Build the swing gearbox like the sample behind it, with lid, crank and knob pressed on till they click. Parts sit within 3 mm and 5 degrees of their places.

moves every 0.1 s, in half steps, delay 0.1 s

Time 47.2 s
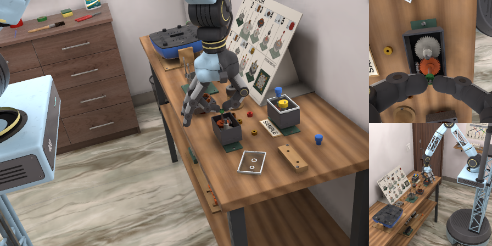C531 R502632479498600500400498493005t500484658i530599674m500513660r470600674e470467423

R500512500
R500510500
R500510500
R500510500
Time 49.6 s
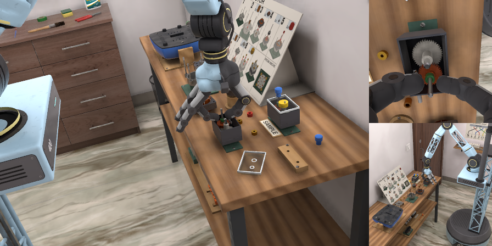C531 R502638479498600500400498493015t500479658i530620661m500518660r470620661e473470426

hold
R501480496500520500500t500497500i500501499m500505500r500502498
R504458493500542500500t500493500i500503497m500509500r500503497
R507442482500556500500t500490500m500510500r500504496
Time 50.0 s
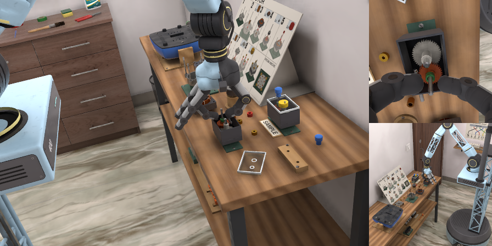C531 R502636478498600500400498502019t500478658i530621660m500521660r470621661e472469426

R512442471500562500500t500488501i500503497m500510500
R520452454500566500500t500488502m500510502r500503497
R523464444500566500500t500488507m500510507
R526476438500566500500t500488511m500511511
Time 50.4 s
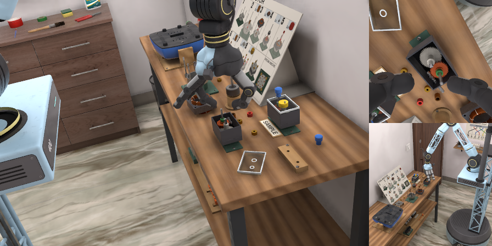C531 R505625471498600501411498546045t500465659i530624657m500533661r470620661e463461422

R528486435500566500500t500488515m500507513r500503497
R528494435500566500500t500489512m500510511
R527498434500566500500t500489507m500511507r500503497
R527502434499566502500t500490502m500512503r500503497
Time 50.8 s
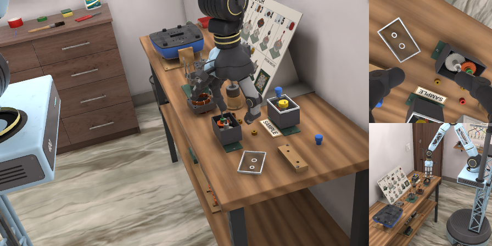C531 R510622459499600502438498579070t500452674i530624657m500545675r470618663e459457419

R525506435499566502500t500489500m500511501r500503497
R523524444500566500500t500491499m500509500r500504496
R520542454500564500500
R513556469500562500500r500506495
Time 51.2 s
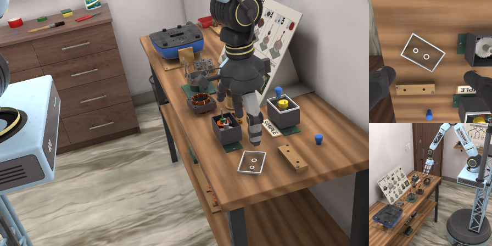C531 R516625445500600503489497599099t500437676i530624657m500560679r470615665e460458417

R508556484498558499500
R501546496498544499500
R500532500498528499500r500505496
R500518500500516500500r500505496
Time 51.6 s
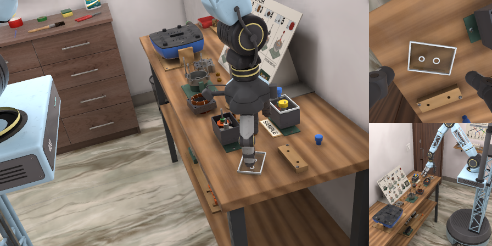C531 R517635442500600502524498597101t500436676i530624657m500561678r470618663e467464422

R498510499500510500500r500505496
Rr500504496
R500502500r500503497
hold
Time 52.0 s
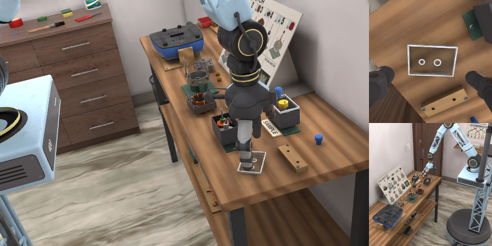C531 R517638442500600502532498595102t500436676i530624657m500561678r470623659e468465424

hold
R500500500
R499504502
R499508502
R497512500
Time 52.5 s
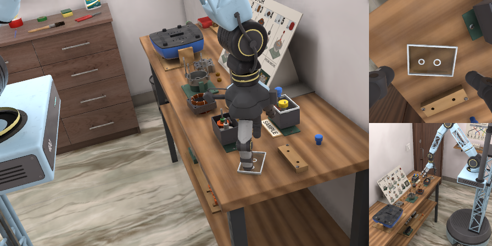C531 R517638442500600502532498595102t500436676i530624657m500561678r470625657e469465424

R496512502
R497510503
R497510503
R499512502
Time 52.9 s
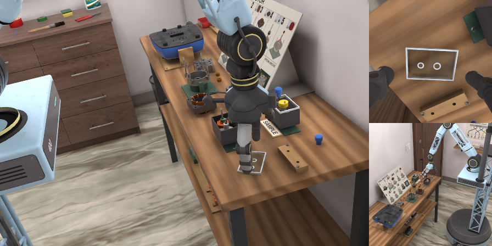C531 R517641442500600502532498595102t500436676i530624657m500561678r470625657e470467425

R497512500
R499512502
R499512502
R499512502
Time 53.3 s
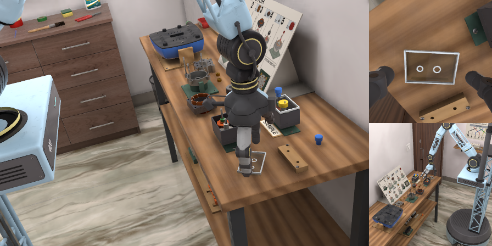C531 R516643443500600502532498595102t500436676i530624657m500561678r470625657e472469426

R500510500
R500510500
R500512500
R500512500
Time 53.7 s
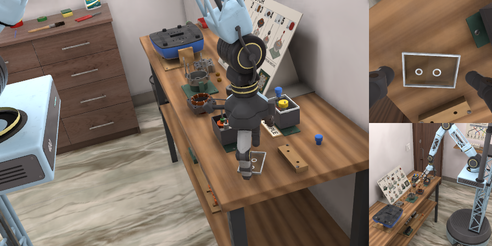C531 R516646443500600502532498595102t500436676i530624657m500561678r470625657e473470426

R500512500
R500510500
R500508500
hold
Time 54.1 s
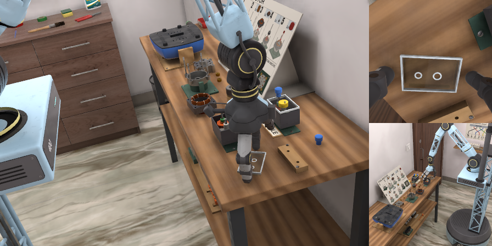C531 R516648443500600502532498595102t500436676i530624657m500561678r470625657e475472427

hold
R498500499
hold
Rt500502500m500499500
Rt500505500m500496500
Rt500508500m500493500
Rt500511500m500490500
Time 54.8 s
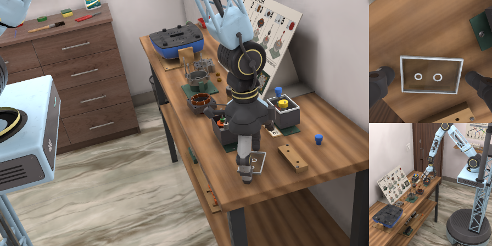C531 R516649443500600502532498595099t500438676i530624657m500560678r470625657e475472427

Rm500489500
Rt500507500m500496500
Rt500494500
Rt500498500i500498502m500493499r500497502
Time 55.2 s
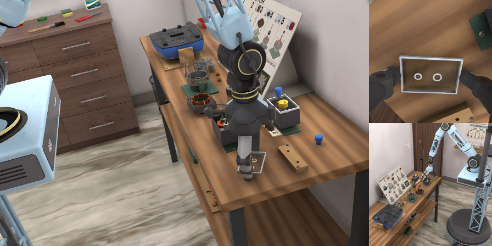C531 R516649443500600502532498595082t500446676i530624657m500552678r470625657e475472427

Rt500502500i500494505m500487498r500493506
Rt500510500i500493506m500482498r500492506
R500498500i500492506m500486499r500492506
R500484500t500513499i500492506m500485498r500492506
